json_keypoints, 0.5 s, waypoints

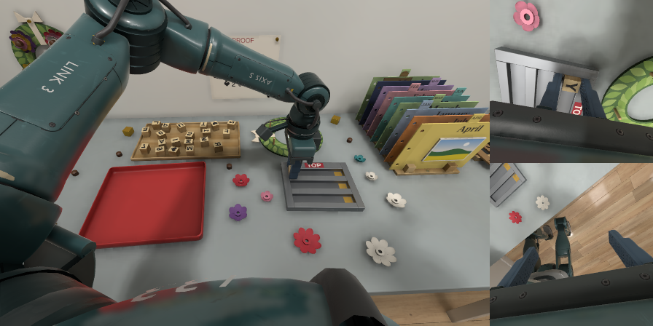R 318 -269 1135, 0 0 -100, 0 -100 0, 110. L 504 52 829, 1 -1 -100, 94 35 1, 30. Base. Head 21 46. Camera 105 29 1239, 65 25 -71, 36 -93 0
{"right": {"points": [318.3, -268.5, 1254.5, 318.3, -203.6, 1134.5, 318.3, -333.6, 1134.5]}, "left": {"points": [502.0, 53.0, 949.0, 527.0, 60.9, 829.3, 480.3, 43.3, 828.8]}, "base": [0.0, 0.0, 0.000], "head": [0.368, 0.796]}

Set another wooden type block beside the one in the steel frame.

{"right": {"points": [318.3, -268.5, 1254.8, 318.3, -203.5, 1134.8, 318.3, -333.5, 1134.8]}, "left": {"points": [501.6, 53.5, 964.0, 526.8, 61.4, 844.3, 480.0, 43.8, 843.8]}, "base": [-0.1, 0.1, 0.000], "head": [0.365, 0.795]}
